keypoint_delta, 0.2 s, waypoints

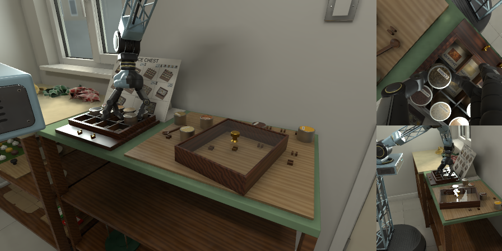R -234 308 823, 1 98 -22, -98 -4 -21, 48, tips 0 -36 175, 30 99 175, 0 35 177, -30 95 176. Base. Camera 381, 0 40 92, 100 0 0

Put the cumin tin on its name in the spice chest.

R499506499488499499516501505t500509498i500500500m500486497r500500500 B500500500
